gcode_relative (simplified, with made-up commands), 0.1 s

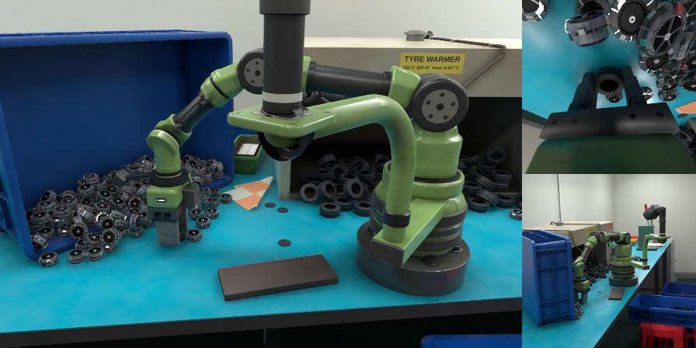R 372 198 -2, 0 0 -100, 53 -85 0, 42. Camera -170 618 374, 58 -73 -36, -78 -63 1

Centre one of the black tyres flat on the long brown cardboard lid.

G91 G1 X-2.0 Y0.2 Z13.0 A-0.1 B0.0 C-0.5 S32.6
